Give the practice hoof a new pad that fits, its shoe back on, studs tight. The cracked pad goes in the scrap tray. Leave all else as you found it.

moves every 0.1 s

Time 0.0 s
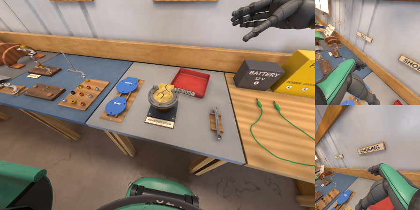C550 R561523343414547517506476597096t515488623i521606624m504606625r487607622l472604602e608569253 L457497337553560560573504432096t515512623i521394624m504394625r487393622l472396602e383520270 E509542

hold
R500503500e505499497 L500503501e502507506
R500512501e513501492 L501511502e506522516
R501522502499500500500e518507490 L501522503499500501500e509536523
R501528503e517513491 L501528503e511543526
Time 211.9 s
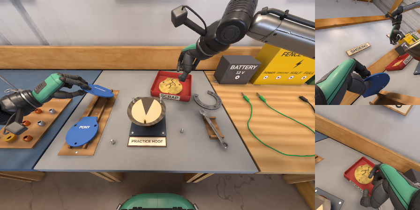C548 R519555337473596500501500600021t516522606i517572608m506543574r490540567l479539560e607527273 L429567330554560559460580455000t514463623i522448625m504449625r490457556l478458550e384574211 E500534

L491521491497500504500
L492522492496500504500
L493522493496500503500e500497492
L495521495496500503500t504471487i499508496m501509495e499496495
L497519497496500503500
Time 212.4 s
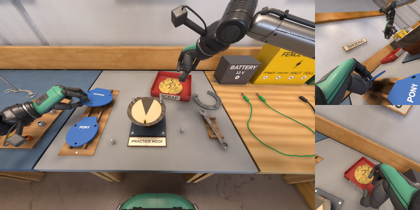C548 R519555337473596501501500600021t516522606i517572608m506543574r490540567l479539560e607527273 L425578325550566556455575451001t514465624i522450624m504448624r490457556l478458550e386574207 E500534

L498516498
L498514499497500502500
L499510500t503472487m500514494
hold
hold
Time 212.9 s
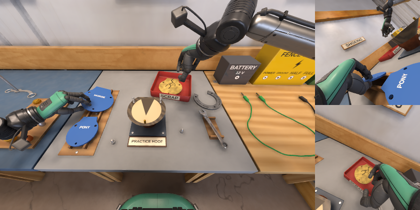C548 R519555337473596501501500600021t516522606i517572608m506543574r490540567l479539560e607527273 L425583325550567555454574451004t513464623i523449624m507441627r490457556l478458550e387576206 E500534

Lt505473488m498520491
Lt504480492i498507497m498516493
L499502501t502493498i499502499m500506498
L499501501t501500500i500499500m501500500
L499500501t500501500i500499500m500499500
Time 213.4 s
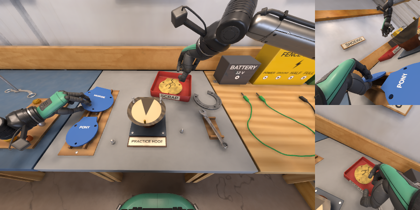C548 R519555337473596500501500600021t516522606i517572608m506543574r490540567l479539560e607527273 L425583324550568555454574450006t513466624i523448624m507441627r490457556l478458550e387576206 E500534

L500498501t500501499i500498500m500498499
L500497500t500501499i500498500m500497499
L500496499t501504499i501492500m500493499r500501501l500501501
L498497497t502509501i501487501m500492500r500503503l501503503
L496499496t502510501m499495499r500502506l500501504
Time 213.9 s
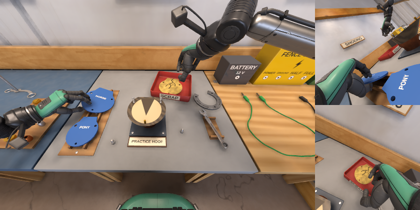C548 R519555337473596500501500600021t516522606i517572608m506543574r490540567l479539560e607527273 L424582324549569554454572449016t513469623i524442624m507435626r490458556l478459551e386574206 E500534

L495500494t502507501l500501503
L494500493t501501500r500500503l500500505
L493500492r500500502l501501504
L492500491t500497500r500500502l501500504
L492497491t500497500m500501500r500500502
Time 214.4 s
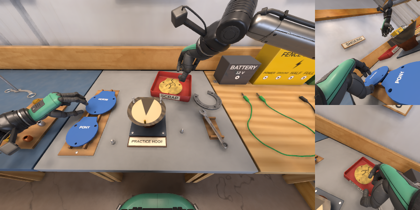C548 R519555337473596500501500600021t516522606i517572608m506543574r490540567l479539560e607527273 L421582321548569554454572449029t515476624i524433625m506432625r490460563l479461558e388575202 E500534

L493492491r500500502e499495493
L494484493r500500502
L496475495499500501500
L499466498495499505500
L503462502491497508500
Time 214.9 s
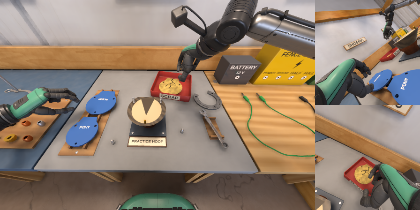C548 R519555337473596500501500600021t516522606i517572608m506543574r490540567l479539560e607527273 L418572317546572552452570447026t515474624i524433625m506433625r490460566l479461559e385570200 E500534

L505473503493498506500
L503489501497499502500e493487503
L500499500e498495499
Le499498499
hold
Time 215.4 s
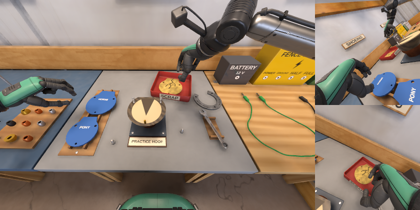C548 R519555337473596500501500600021t516522606i517572608m506543574r490540567l479539560e607527273 L419566318541577548450563441026t515474624i524433625m506433625r490460566l479461559e380562202 E500534

hold
R488500502 L501490507496497500500
R475502504500501500500 L501482513490494499500
R463504507 L500478520486492498500
R457505509500502500500 L500480524484491498500
